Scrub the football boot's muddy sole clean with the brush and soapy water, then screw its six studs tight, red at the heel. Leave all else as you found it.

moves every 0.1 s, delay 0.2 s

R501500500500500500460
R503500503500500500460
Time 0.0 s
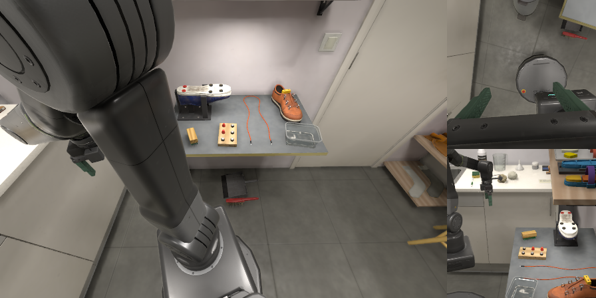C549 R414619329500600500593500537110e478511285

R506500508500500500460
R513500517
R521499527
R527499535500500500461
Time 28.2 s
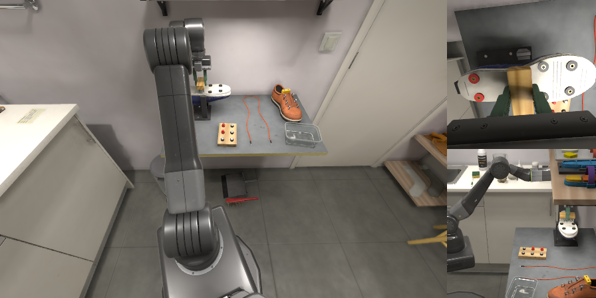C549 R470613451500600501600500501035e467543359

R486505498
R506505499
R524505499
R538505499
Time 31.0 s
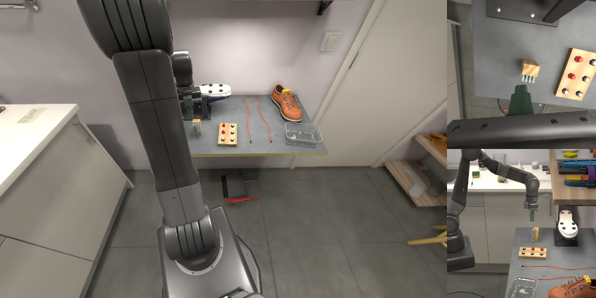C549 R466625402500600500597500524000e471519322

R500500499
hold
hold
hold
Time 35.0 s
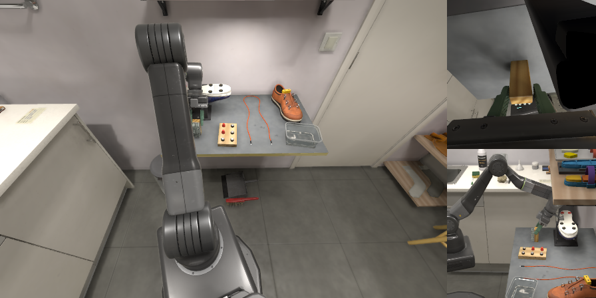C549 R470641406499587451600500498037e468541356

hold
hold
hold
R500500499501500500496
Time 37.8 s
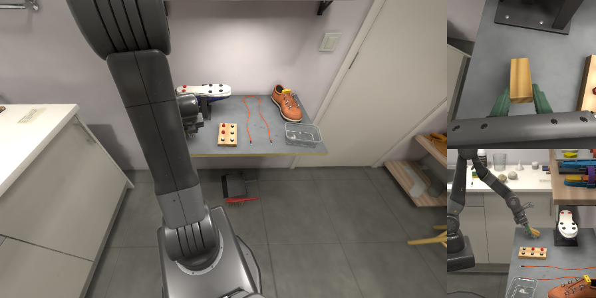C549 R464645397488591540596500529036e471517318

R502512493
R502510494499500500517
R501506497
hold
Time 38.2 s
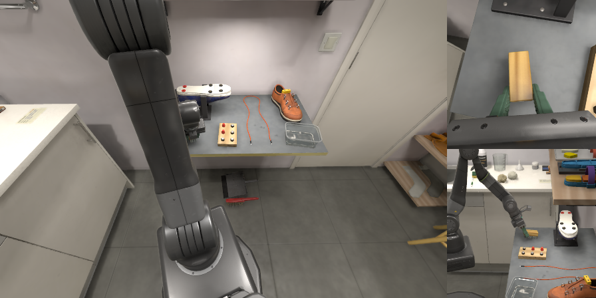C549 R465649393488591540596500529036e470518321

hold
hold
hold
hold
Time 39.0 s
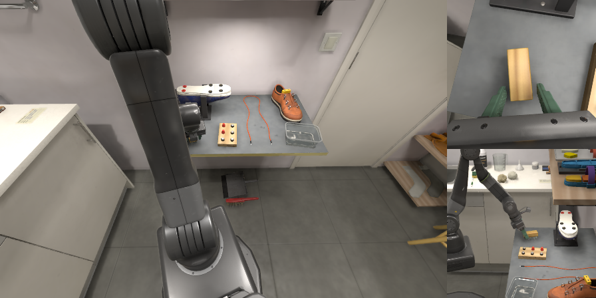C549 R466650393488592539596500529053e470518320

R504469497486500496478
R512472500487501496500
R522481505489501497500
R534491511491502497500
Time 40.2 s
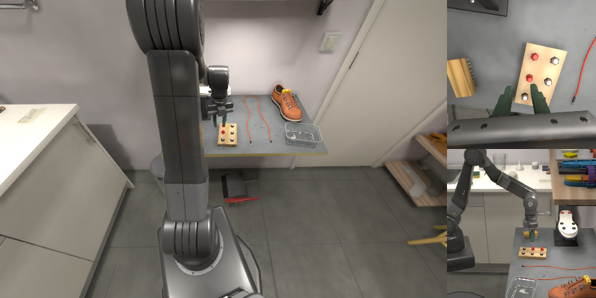C549 R501639404499600501597501524031e483524334

hold
R499499498500501500500
hold
R500499499500500500500
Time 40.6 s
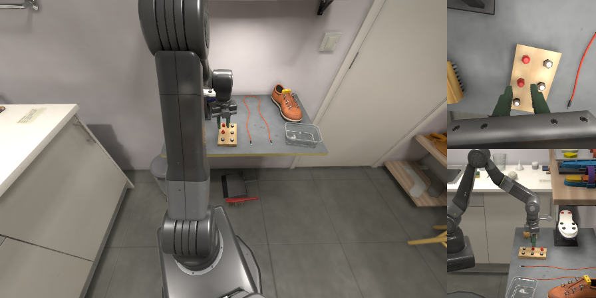C549 R502642404500600500597500524031e483524335

hold
R499500499
R499505499500497500500
R499510499500495500500
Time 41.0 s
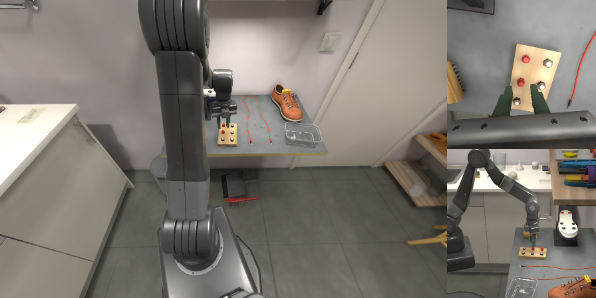C549 R502642404500600500597500523031e483525335

R500514499500495500500
R500515499
R500513499500499500500
R500510499
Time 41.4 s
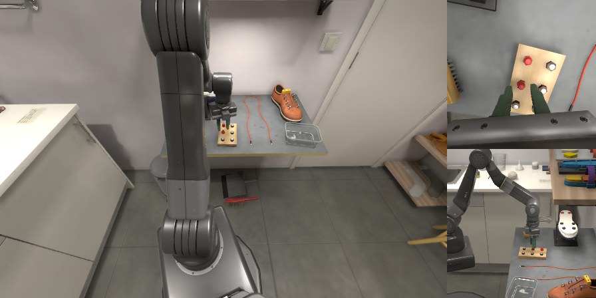C549 R502647404500600500596500529031e483527339

R500506499
hold
hold
R499499499501500500469
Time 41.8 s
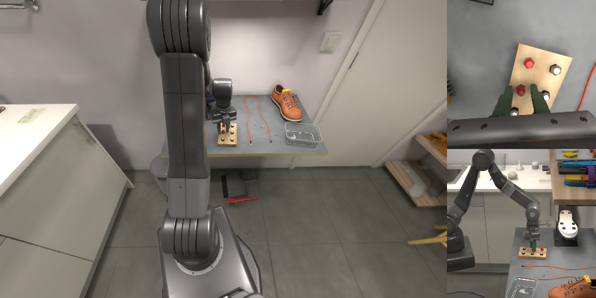C549 R502651404500600500596500529031e484528341

hold
hold
hold
hold
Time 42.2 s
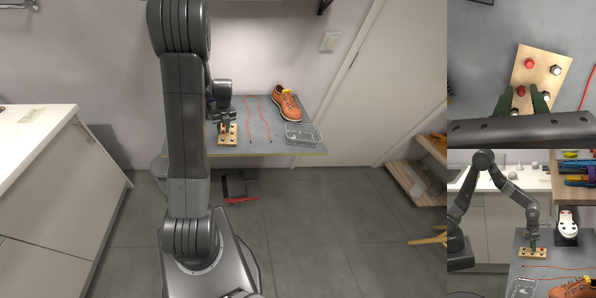C549 R502651405500600500596500529015e483528341

hold
hold
R500499499
hold
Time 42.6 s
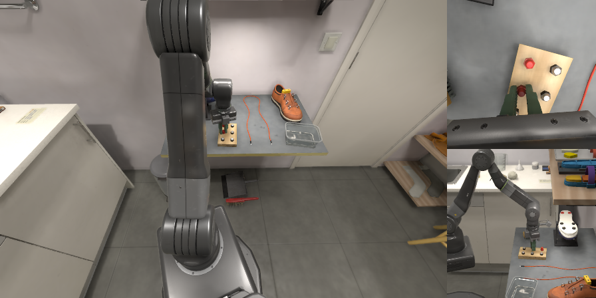C549 R502651405500600500596500529015e483528341

hold
R500492499
R500483499500499500500
R499474499500494500500
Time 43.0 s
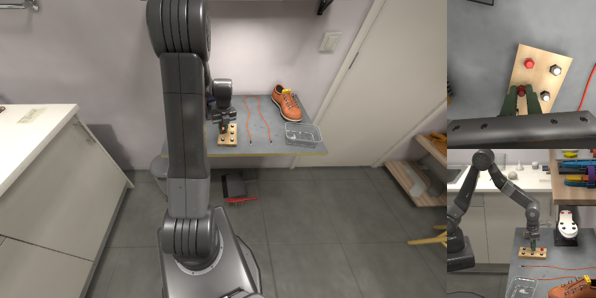C549 R502651404500600500596500529015e483527340

R499467500500489499500
R497462501500485499500
R495461503500483500500
R493463506500482500500
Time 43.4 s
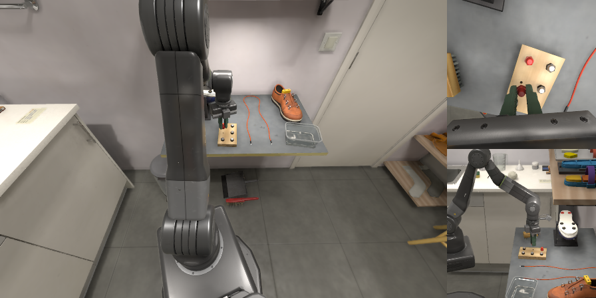C549 R502639405500600500592500540015e483523333

R491466508500481500500
R488470511500481500500
R486473513500481500500
R484476515500481500500
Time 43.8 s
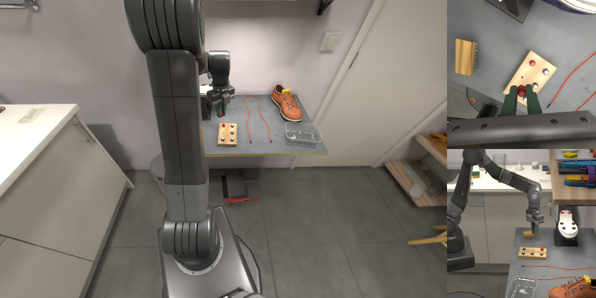C549 R498624408500600500577500564015e481521328

R482479517500482500500
R479482520500482500500
R478485522500481500500
R476488524500481500500
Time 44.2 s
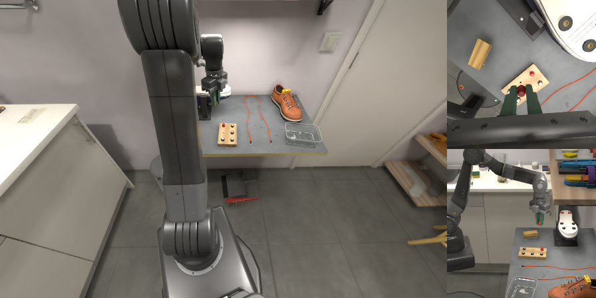C549 R491614415500600500557500582015e479522330

R474490525500481501500
R472493527500481501500
R471495529501482500500
R469498531501482500500
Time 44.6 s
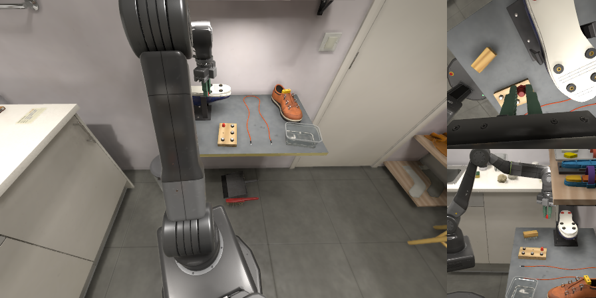C549 R481609426500600500531500595015e474527339

R468498532500481500500
R468499532500481500500
R467500532501481500500
R469499531501482501500
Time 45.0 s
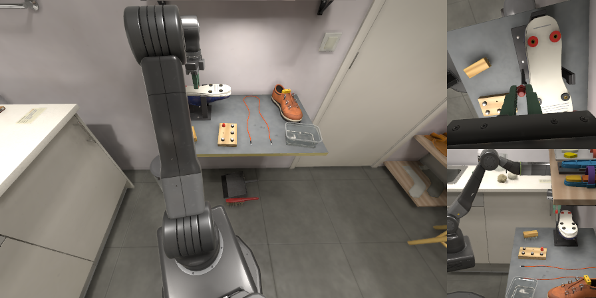C549 R467608440500600499503501600015e468536351

R471499529500483501500
R478500522500487500500
R485500513501492500500
R493498505501496500500
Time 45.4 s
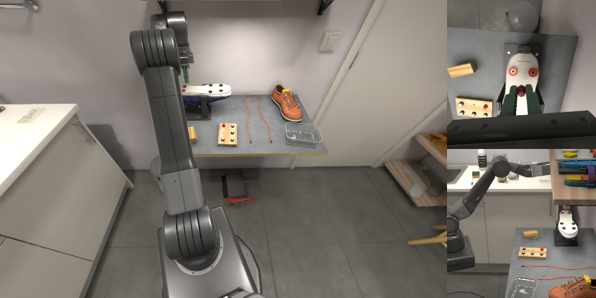C549 R454608453500600499477501597015e461549362

hold
hold
hold
R500504499
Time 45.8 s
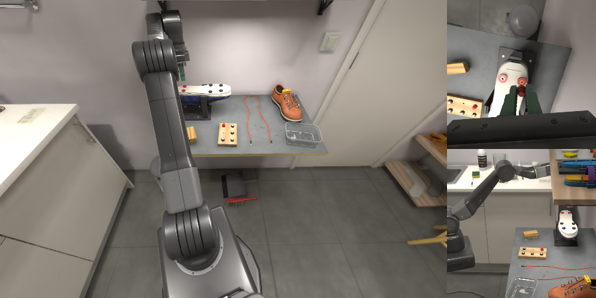C549 R452608456500600500472500596015e460551363

R500509499
R500513500
R500514500
R501512499
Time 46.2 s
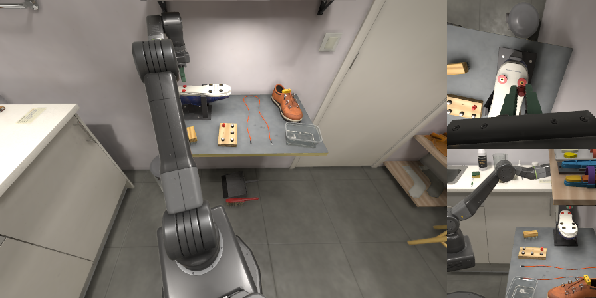C549 R452611456500600500472500596015e460551364

R500507499
R500503499
R500503498500504500500
R500502498500521500500
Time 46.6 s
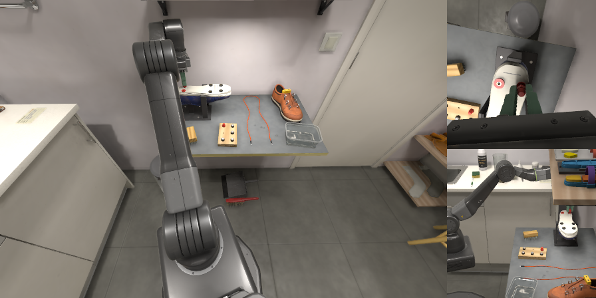C549 R452616456500600500472500596015e460551364

R500500499500540500500
R500500499500549500500
R500500499500551500500
R500500499500551500500
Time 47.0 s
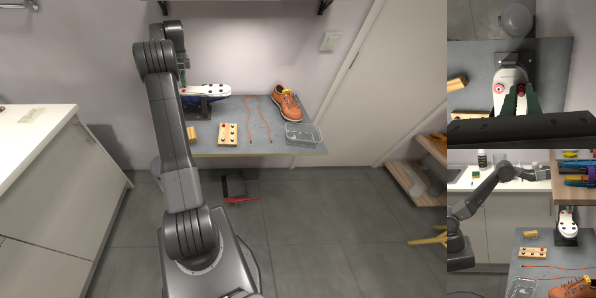C549 R452616456500600500511500599015e460551364

R500500499500552500500
R500500499500552500500
R500500499500551500500
R500500499500551500500
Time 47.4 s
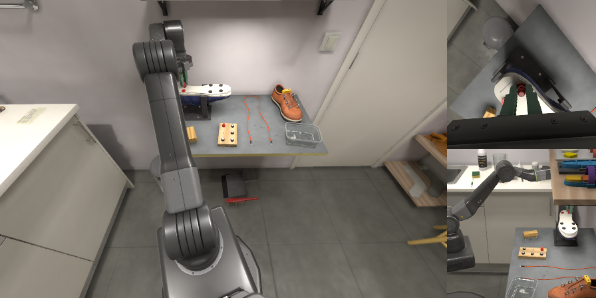C549 R452616456500600500577500564015e460551364

R500500499500551500500
R500500499500551500500
R500500499500551500500
R500500499500552500500
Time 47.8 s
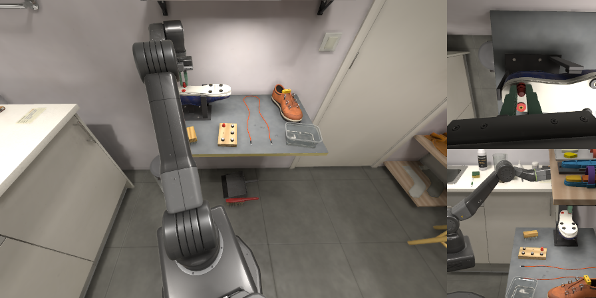C549 R452616456500600500600500493015e460551364

R500500499500552500500
R500500499500551500500
R500500499500551500500
R500500499500551500500
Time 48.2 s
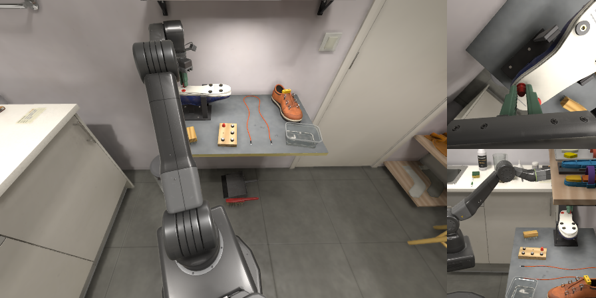C549 R452616456500600500567500426015e460552364

R500500499500551500500
R500500499500551500500
R500500499500551500500
R500500499500551500500
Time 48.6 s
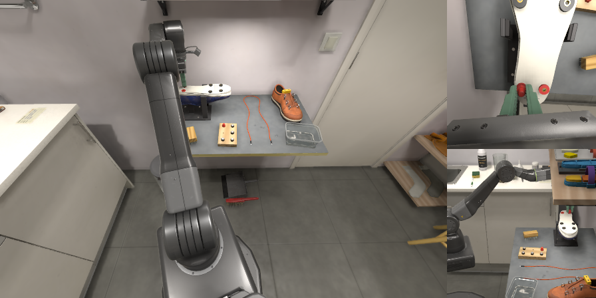C549 R452616456500600500498500400015e460552364

R500500499500548500500
R500500499500531500500
hold
hold
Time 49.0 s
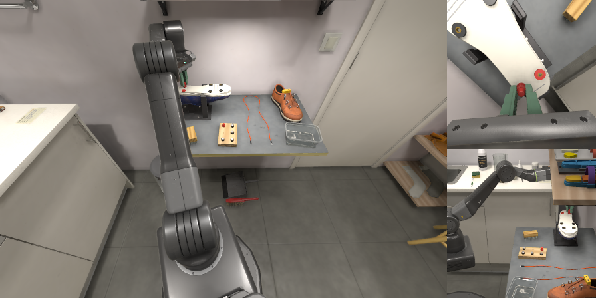C549 R452616456500600499434500425015e460552364

hold
R500500499500500500510
hold
hold
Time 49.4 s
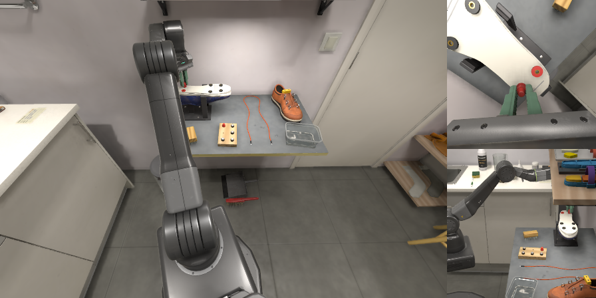C549 R452616456500600499431500428015e460552364

hold
hold
hold
R500498498501488500500
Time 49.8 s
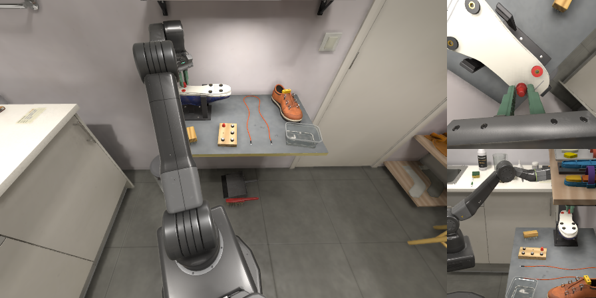C549 R452617456500600499431500428025e460552364

R500498498501467500500
R500498499500451500500
R500499500500446500500
R500499499500446500500
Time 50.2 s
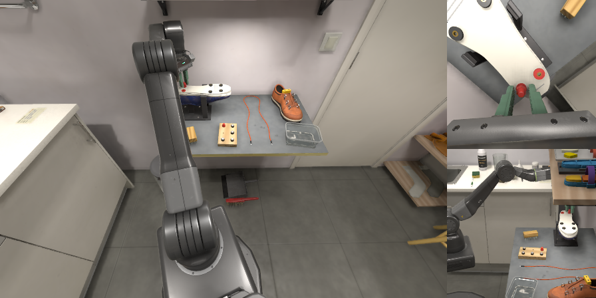C549 R452616456500600500457500410025e460551364

R500499498500446500500
R500499499500446500500
R500499499500446500500
R501499499500446500500
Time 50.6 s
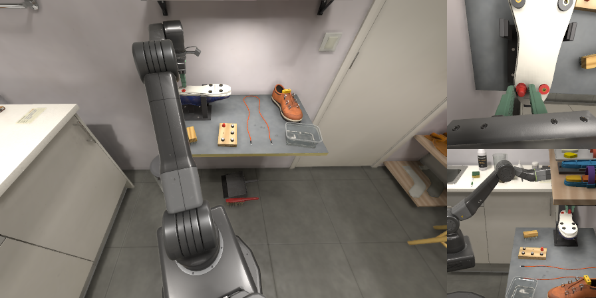C549 R452616456500600500535500406025e460551364

R500499499500446500500
R500499499500446500500
R500499499500445500500
R500499499500445500500
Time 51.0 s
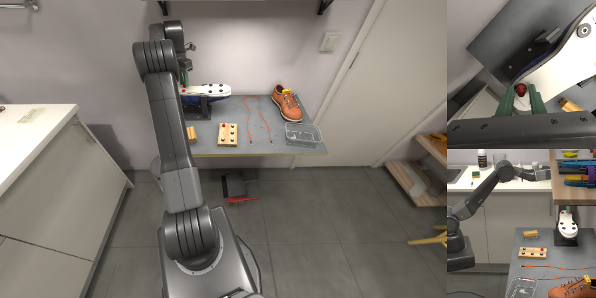C549 R452616456500600500592500460025e460551364

R500499499500446500500
R500499499500446500500
R500499498500446500500
R500499498500446500500
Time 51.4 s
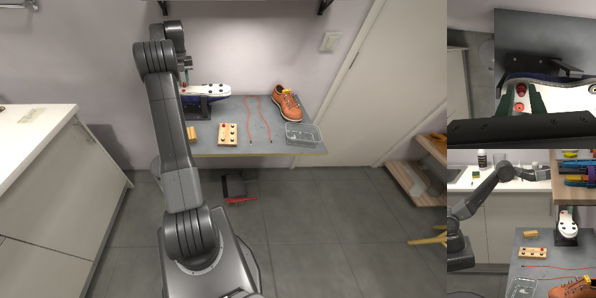C549 R452616456500600500592500539025e460551364

R500499499500446500500
R500499499500446500500
R500500499500446500500
R500499499501446500500
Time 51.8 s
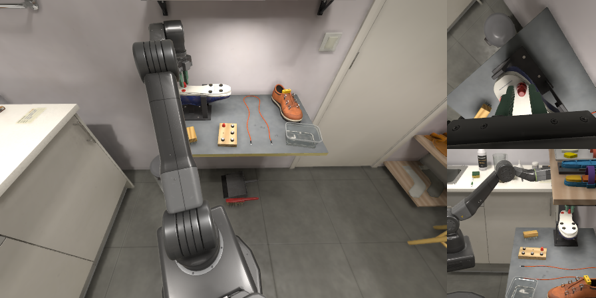C549 R452616456500600500536500593025e460551364

R500499499501446500500
R500499499500445500500
R500499499500445500500
R500499499500446500500
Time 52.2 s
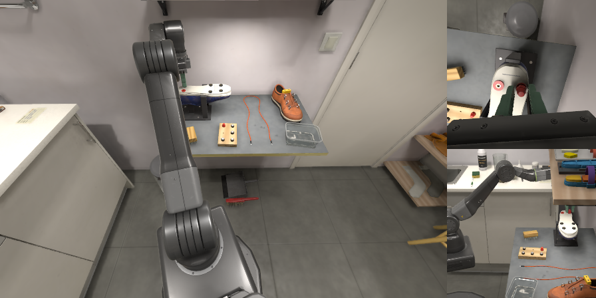C549 R452616456500600500458500591025e460551364

R500499498500446500500
R500500499500458500500
R500500499500479500500
hold
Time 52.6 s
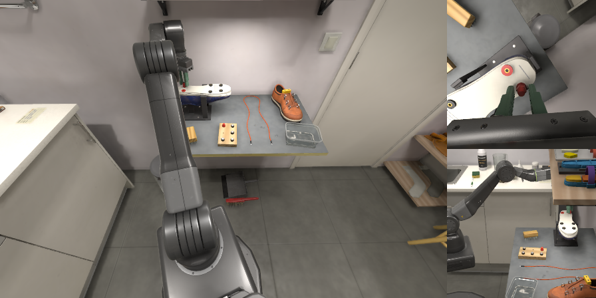C549 R452616456500600499406500534025e460552364

hold
R500499498501501500475
hold
R500498499500500500500
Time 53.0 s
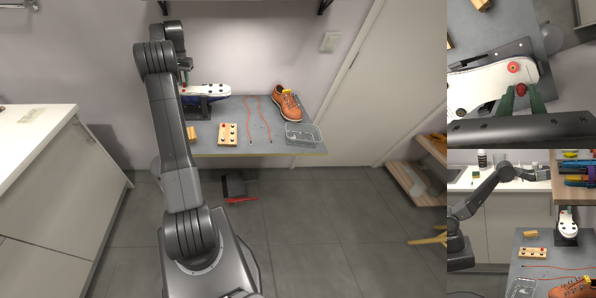C549 R452616456500600500403500524025e460551364

hold
hold
hold
R500499499500512500500
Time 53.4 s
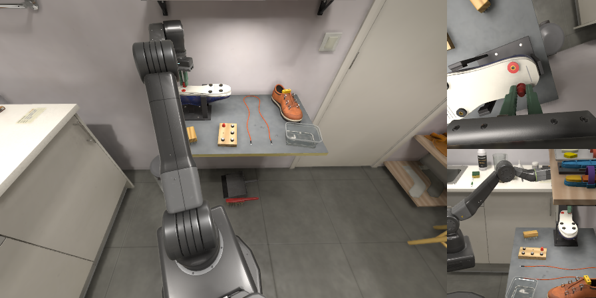C549 R452616456500600500403500524015e460551364

R500499499500533500500
R500500499500549500500
R500500499500554500500
R500500498500554500500
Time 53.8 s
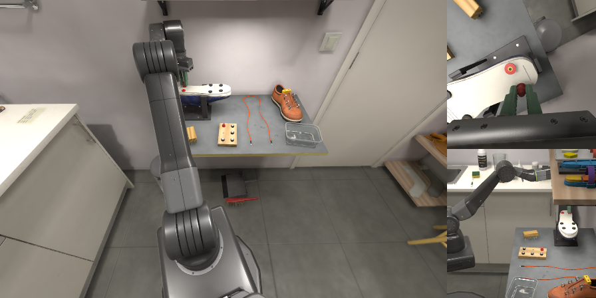C549 R452616456500600500415500553015e460552364

R501500498500554500500
R501500499500554500500
R501500499500554500500
R501500499500554500500
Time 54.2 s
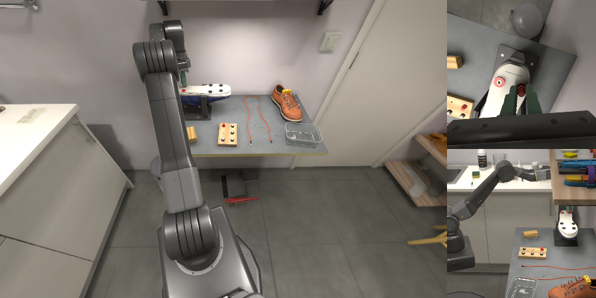C549 R452616456500600500480500598015e460551364

R500500499500554500500
R500500499500555500500
R500500499500555500500
R501500499500554500500
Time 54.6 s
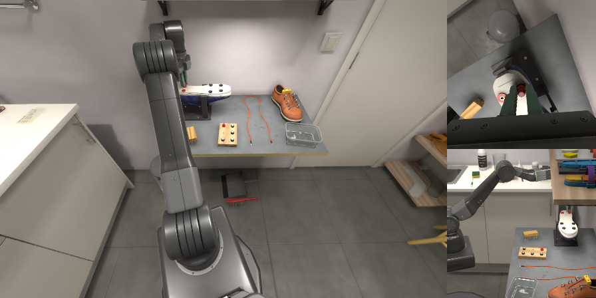C549 R452616456500600500556500583015e460551364

R501500498500554500500
R501500498500554500500
R500500498500554500500
R500500499500554500500
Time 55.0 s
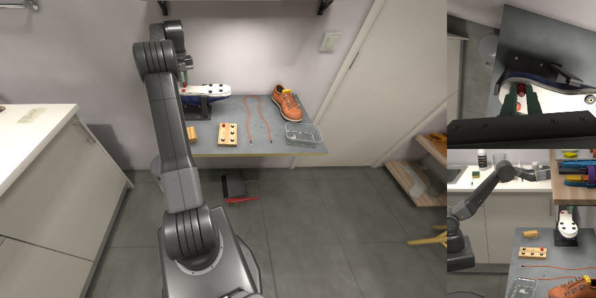C549 R452616456500600500599500516015e460551364

R500500499500554500500
R500500499500555500500
R500500499500555500500
R500500499500554500500
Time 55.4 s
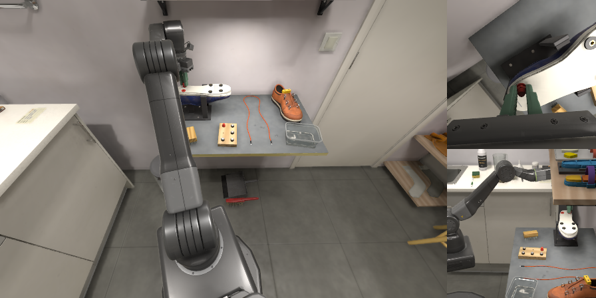C549 R452616456500600500580500440015e460551364

R500499499500554500500
R500499499500554500500
R500500499500554500500
R500500498500554500500
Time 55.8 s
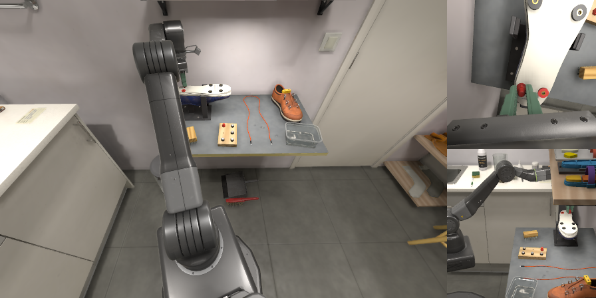C549 R452616456500600500512500401015e460552364

R500500499500554500500
R500500499500542500500
R500500499500521500500
hold
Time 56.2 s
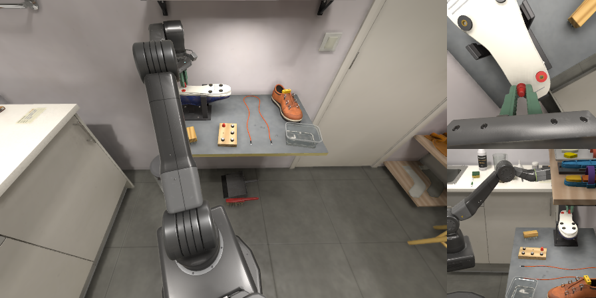C549 R452616456500600500439500421015e460552364

hold
R500499499500500500510
hold
hold
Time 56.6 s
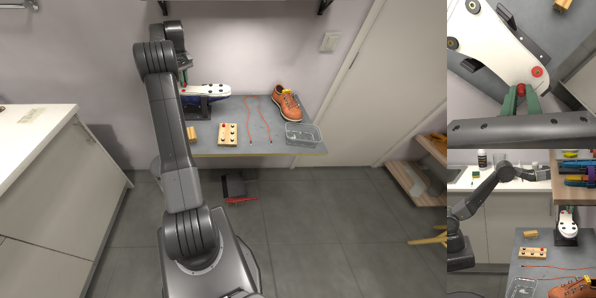C549 R452616456500600500431500428015e460552364

hold
hold
hold
R500499498500496500500
